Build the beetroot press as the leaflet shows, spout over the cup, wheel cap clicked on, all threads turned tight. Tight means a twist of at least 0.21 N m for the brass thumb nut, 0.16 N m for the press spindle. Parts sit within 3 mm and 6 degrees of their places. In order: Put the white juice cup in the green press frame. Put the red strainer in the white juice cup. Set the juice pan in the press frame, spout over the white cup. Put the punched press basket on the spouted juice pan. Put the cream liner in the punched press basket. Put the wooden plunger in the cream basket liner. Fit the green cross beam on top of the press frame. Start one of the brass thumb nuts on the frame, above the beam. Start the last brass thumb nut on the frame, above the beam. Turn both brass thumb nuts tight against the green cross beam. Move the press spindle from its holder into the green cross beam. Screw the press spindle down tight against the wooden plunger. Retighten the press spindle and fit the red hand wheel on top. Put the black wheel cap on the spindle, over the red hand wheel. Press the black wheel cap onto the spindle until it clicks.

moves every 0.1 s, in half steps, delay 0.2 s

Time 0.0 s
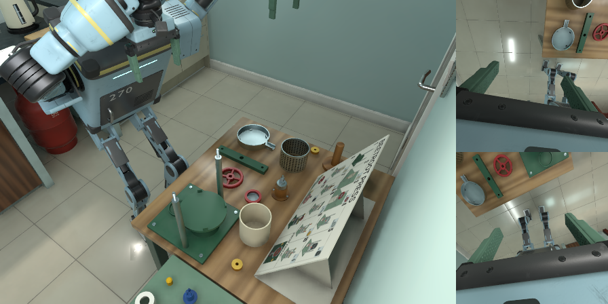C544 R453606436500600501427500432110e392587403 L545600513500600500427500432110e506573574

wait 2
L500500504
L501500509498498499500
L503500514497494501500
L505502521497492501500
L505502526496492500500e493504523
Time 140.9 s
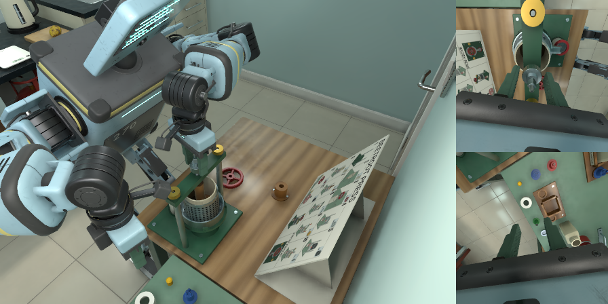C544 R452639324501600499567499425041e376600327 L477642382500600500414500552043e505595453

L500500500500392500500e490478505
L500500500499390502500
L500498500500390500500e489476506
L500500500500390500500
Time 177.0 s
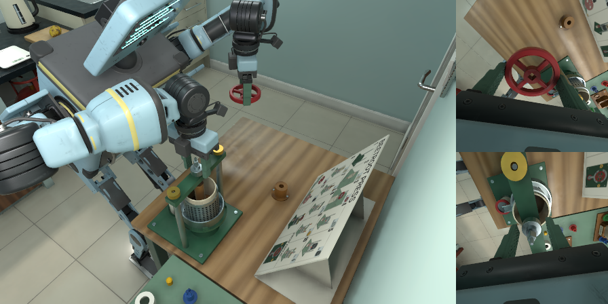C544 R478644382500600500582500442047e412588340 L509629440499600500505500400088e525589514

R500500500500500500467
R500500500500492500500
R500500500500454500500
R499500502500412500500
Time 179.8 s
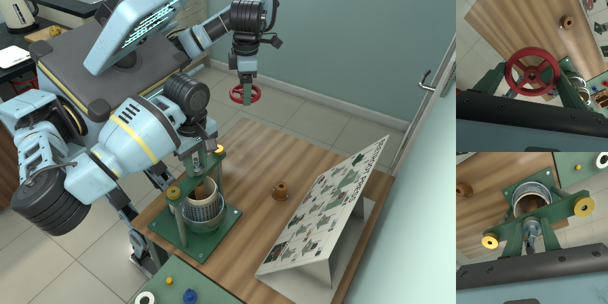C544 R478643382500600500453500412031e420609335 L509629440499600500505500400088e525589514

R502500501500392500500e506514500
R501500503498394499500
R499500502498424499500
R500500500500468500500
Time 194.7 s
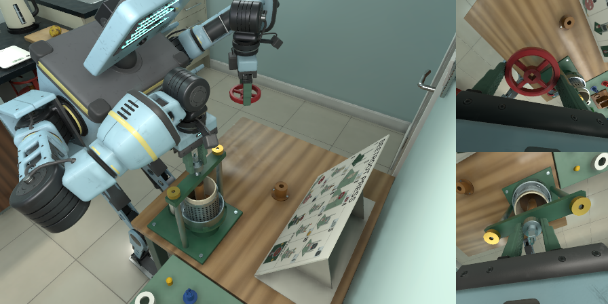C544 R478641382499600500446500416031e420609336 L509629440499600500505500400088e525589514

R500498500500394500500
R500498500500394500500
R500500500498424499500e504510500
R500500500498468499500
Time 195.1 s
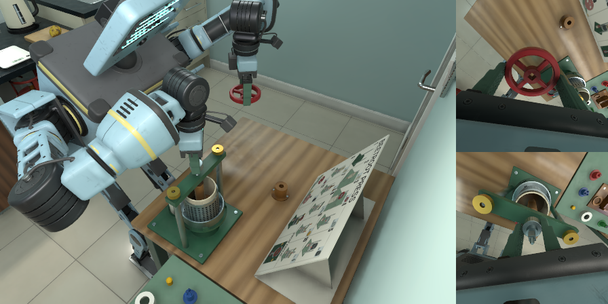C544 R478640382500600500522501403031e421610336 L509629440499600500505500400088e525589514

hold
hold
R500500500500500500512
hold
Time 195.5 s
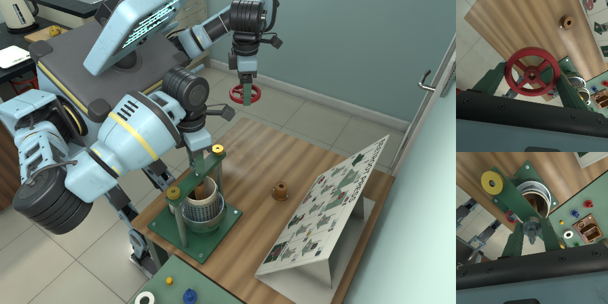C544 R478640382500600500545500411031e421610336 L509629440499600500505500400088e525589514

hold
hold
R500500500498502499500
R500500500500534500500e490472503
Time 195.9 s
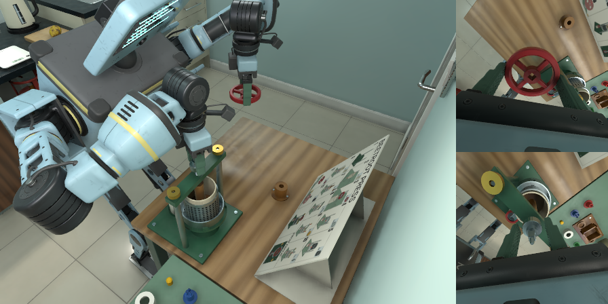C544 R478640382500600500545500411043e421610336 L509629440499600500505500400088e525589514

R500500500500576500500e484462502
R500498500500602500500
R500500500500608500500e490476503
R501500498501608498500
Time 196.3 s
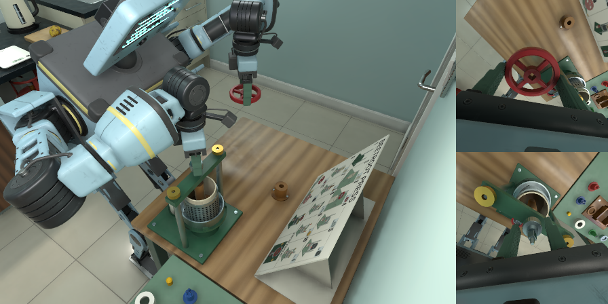C544 R478640382500600500498500400043e419604336 L509629440499600500505500400088e525589514

R498500499501608498500
R498500499502608501500e490476505
R500500500502608501500
R500498500500608500500
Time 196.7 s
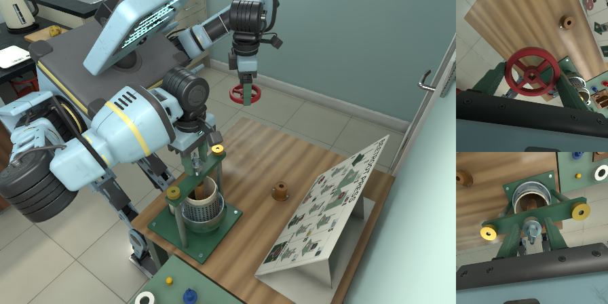C544 R478640382499600501419500442043e416599337 L509629440499600500505500400088e525589514

R500498500500606500500
R500500500500604500500
R500500500500606500500
R497500501500608500500
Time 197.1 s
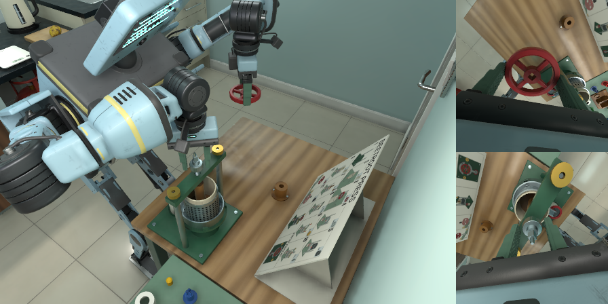C544 R478640382499600501400499508043e415595338 L509629440499600500505500400088e525589514

R497500501501608498500
R500500500501608498500e486474508
R500500500500608500500
R500500500500608500500
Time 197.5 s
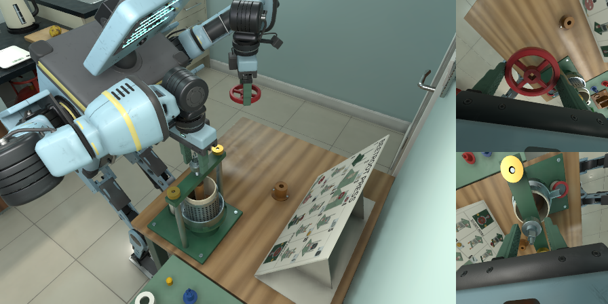C544 R477640382500600501438499579043e413591339 L509629440499600500505500400088e525589514

R499500502500610500500e491470513
R500500500500610500500
R502498501500608500500
R502500501500608500500e490468520
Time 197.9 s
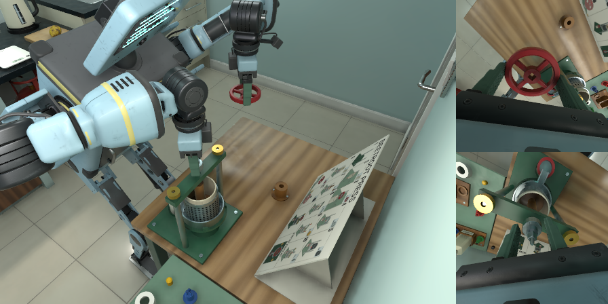C544 R477640382500600501517499599043e411585342 L509629440499600500505500400088e525588514

R500500500500608500500
R500500500500606500500
R500500500500602500500
R500500500500600500500e495482513
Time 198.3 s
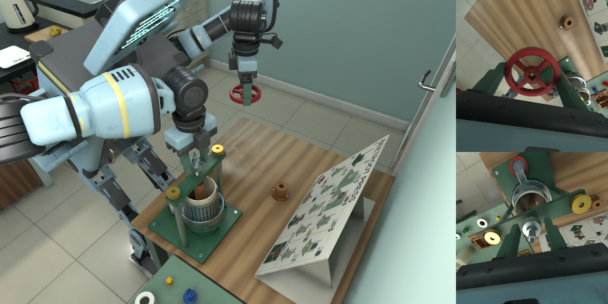C544 R478640382500600500583500555043e409578346 L509629440499600500505500400088e525589514

R500498500500600500500e499496504
R500500500500602500500
R501500498500606500500
R500498500501592498500
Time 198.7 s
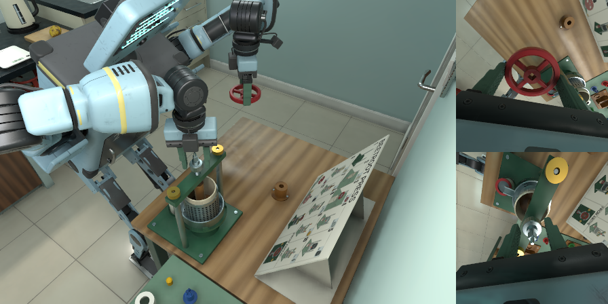C544 R478640382500600500598500481043e408576348 L509629440499600500505500400088e525589514

R500500500500550500500
hold
R500500500500500500500
hold
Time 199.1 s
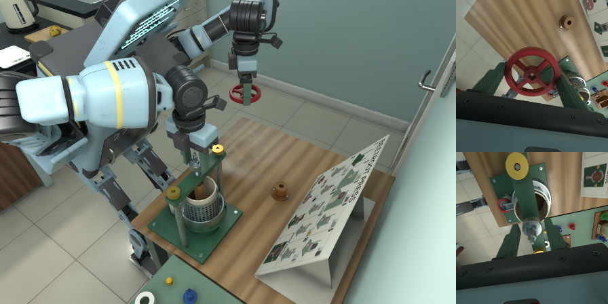C544 R478640382500600500582500442043e408572351 L509629440499600500505500400088e525589514

R500500500500500500460
R500500500500500500460
R500500500500500500460
hold
hold
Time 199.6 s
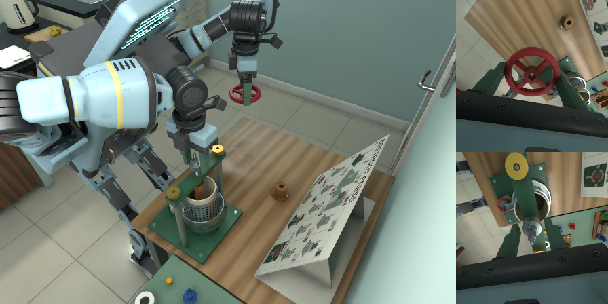C544 R478640382500600500582500442042e407572351 L509629440499600500505500400088e525589514

R500500500500500500464
hold
hold
R500500500500482500500e505520482
R499500502500440500500e516560453
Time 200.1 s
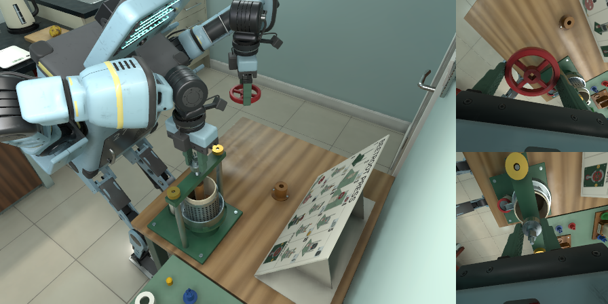C544 R478640382500600500582500442031e407572351 L509629440499600500505500400088e525589514

R499500502500406500500e528592438
R500498500500392500500e528586451
R500498500500390500500
R500498500500392500500
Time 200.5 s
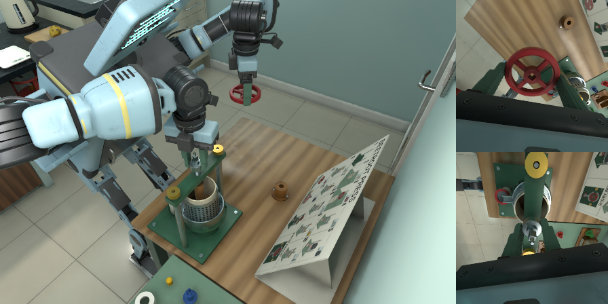C544 R478640382500600500600500500031e412588341 L509629440499600500505500400088e525589514

R500498500500392500500
R498498499500392500500
R498498499500392500500e506514496
R498498499499394502500e501504498
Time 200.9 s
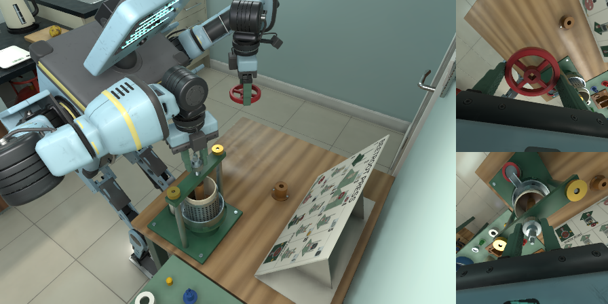C544 R478640382501600501568499573031e414595338 L509629440499600500505500400088e525589514

R498498499499394502500
R498498499499394502500
R498498499497392501500
R498498499498392499500e508518497
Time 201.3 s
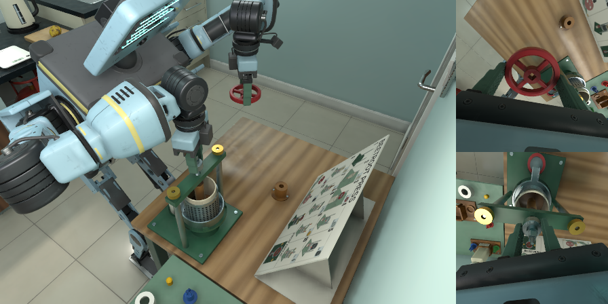C544 R478640382500600501504499600031e415598337 L509629440499600500505500400088e525589514

R498498499500392500500
R498498499498390499500
R499498497498390499500e509516499
R499498497497392501500
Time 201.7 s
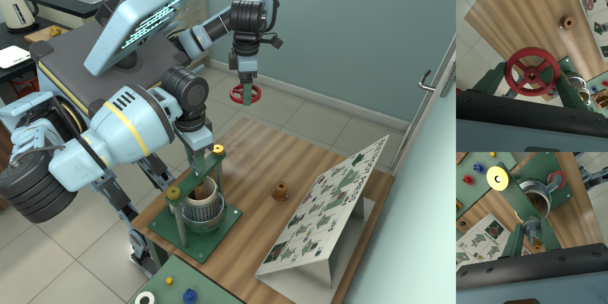C544 R478640382500600501430499571031e418603336 L509629440499600500505500400088e525589514

R499498497498392499500
R499498497500392500500
R501498498500392500500e510514502
R501500498498394499500e501494503
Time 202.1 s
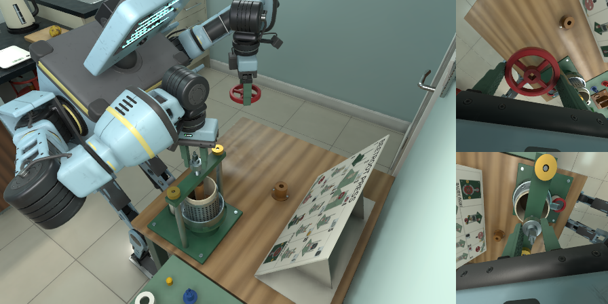C544 R478639382499600501400500496031e420608336 L509629440499600500505500400088e525589514

R501500498498396499500e496490500
R501500498500396500500
R501500498499396502500e501494503
R500500500498394499500e499486504
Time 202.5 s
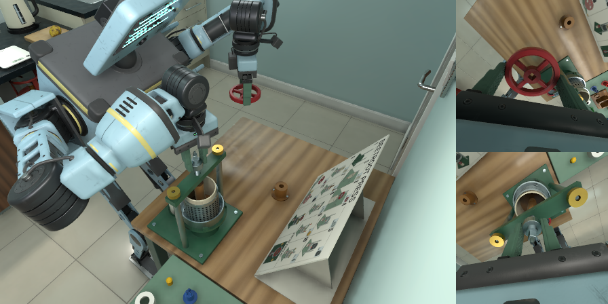C544 R478639382500600501434500425031e420608336 L509629440499600500505500400088e525589514

R502500501498392499500
R502498501497392501500
R502500501498400499500
R502500501498436499500
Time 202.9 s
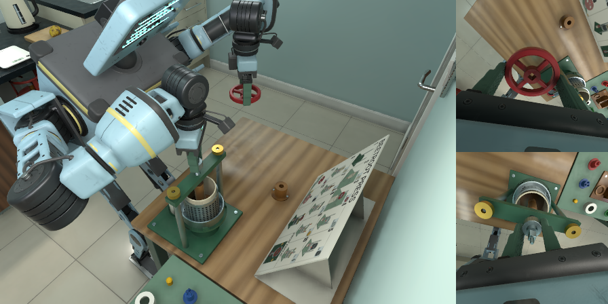C544 R478639382500600501508501400031e421609336 L509629440499600500505500400088e525589514

hold
hold
hold
R502500501498500499512
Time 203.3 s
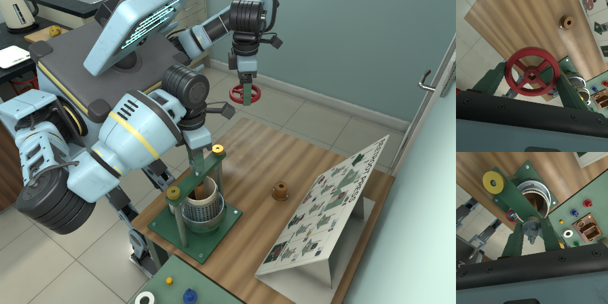C544 R478639382500600500545501411031e422611336 L509629440499600500505500400088e525589514

hold
hold
hold
R498500499500526500500e488482498
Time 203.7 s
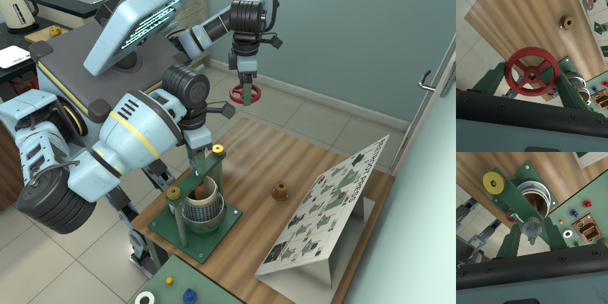C544 R478639382500600500545500411043e422611336 L509629440499600500505500400088e525589514

R498500499500570500500
R500498500501598498500e487476499
R500500500501606498500
R500500500502608501500e489476502
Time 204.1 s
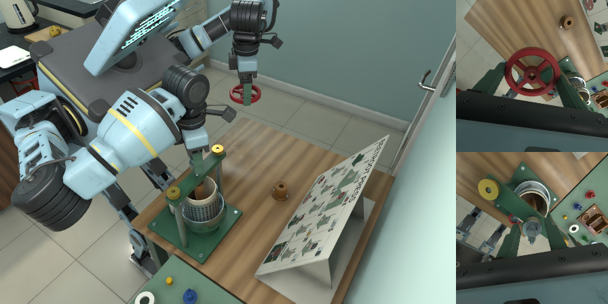C544 R478639382500600500502500400043e420606336 L509629440499600500505500400088e525589514

R500500500502610501500
R498500499500608500500
R498500499500608500500
R500500500501608498500e490474505
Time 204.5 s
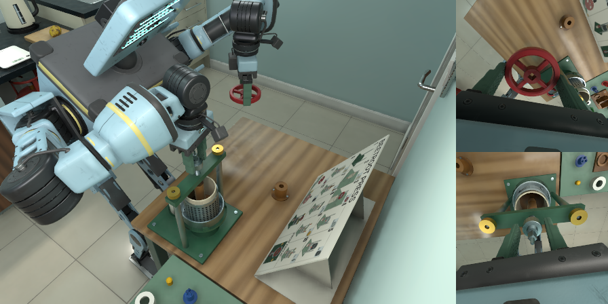C544 R478639382499600500435500424043e418602337 L509629440499600500505500400088e525589514

R500500500501608498500
R498500499500608500500
R498500499500610500500e487474506
R500500500500610500500
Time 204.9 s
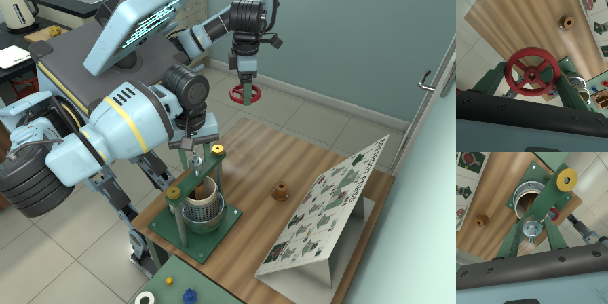C544 R478639382499600501400499506043e415597337 L509629440499600500505500400088e525589514

R499498502500608500500
R501500503501608498500
R500500500501608498500e488472510
R500500500500608500500
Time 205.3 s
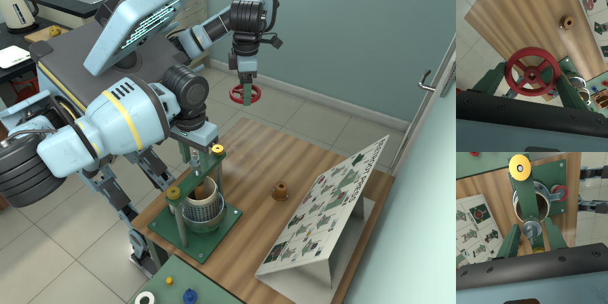C544 R478639382500600501437499578043e413592339 L509629440499600500505500400088e525589514

R499498502500608500500
R500500500500608500500e491472513
R500500500500608500500
R500500500500608500500
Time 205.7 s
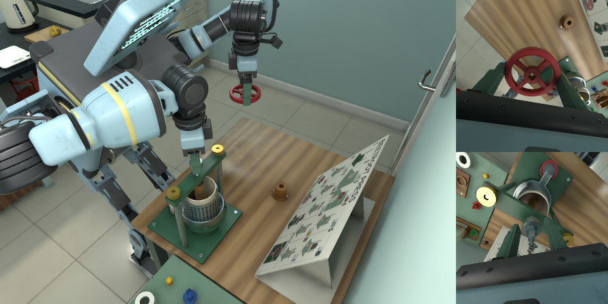C544 R478639382500600501504499600043e411586342 L509629440499600500505500400088e525589514

R500500500500610500500e489470517
R502500501501610498500
R502500501501608498500
R500500500500606500500
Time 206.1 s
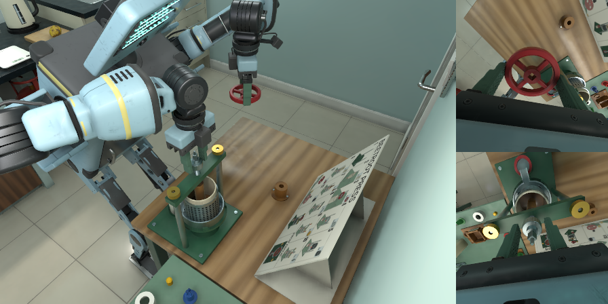C544 R478639382501600500583499556043e409579345 L509629440499600500505500400088e525589514

R501498498500604500500e499488508
R500498500500604500500
R501500498500606500500
R500500500500588500500
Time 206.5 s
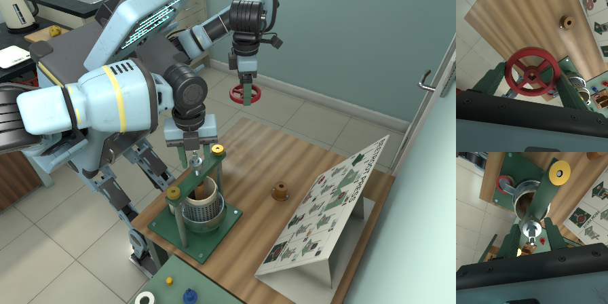C544 R478639382501600500599499489043e408575348 L509629440499600500505500400088e525588514

R500500500500546500500
hold
hold
hold
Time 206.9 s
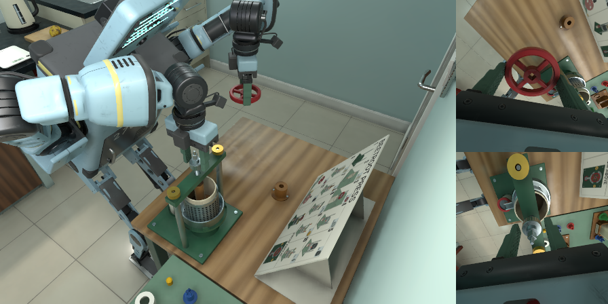C544 R478639382500600499581499442043e407572351 L509629440499600500505500400088e525589514

R499500502500498500460
R499500502500500500460
R500500500500500500465
hold
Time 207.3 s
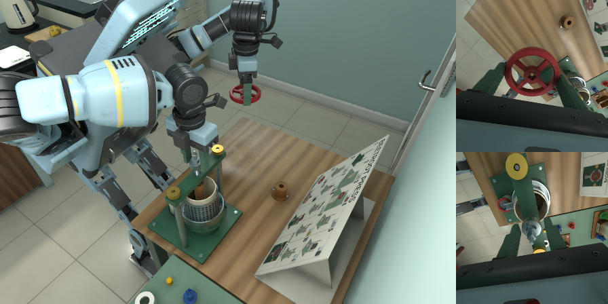C544 R478639382500600499582499442031e407572351 L509629440499600500505500400088e525589514

R500500500500478500500e506526479
R500500500500436500500e515564450
R500500500500404500500e519572450
R500498500500392500500
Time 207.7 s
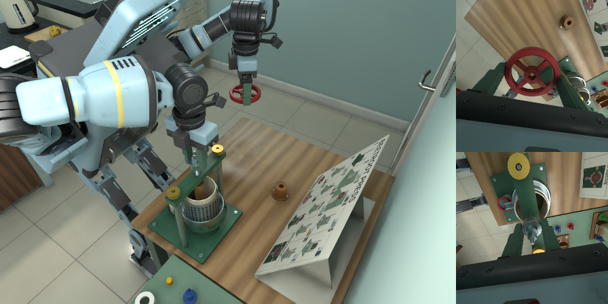C544 R478639382500600499592500462031e409579346 L509629440499600500505500400088e525589514

R500498500500390500500
R500498500500390500500
R498498499500390500500
R498498499499392502500e508522490
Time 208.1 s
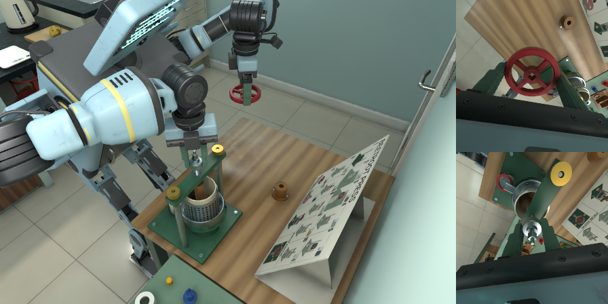C544 R478639382501600500595499532031e412588340 L509629440499600500505500400088e525589514

R498498499499392502500
R498498499499390502500
R498498499499390502500e508520495
R498498499497392501500
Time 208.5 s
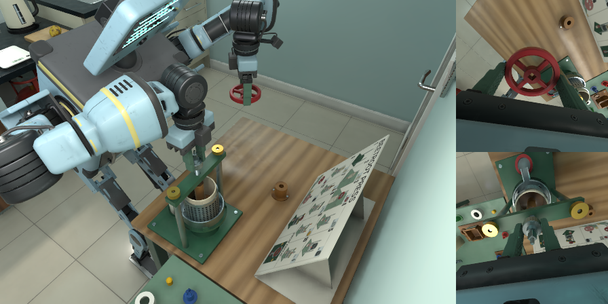C544 R478638382501600501530499595031e414594338 L509629440499600500505500400088e525588514

R498498499498392499500
R498500499499390502500
R498500499497390501500e510518497
R498500499498390499500
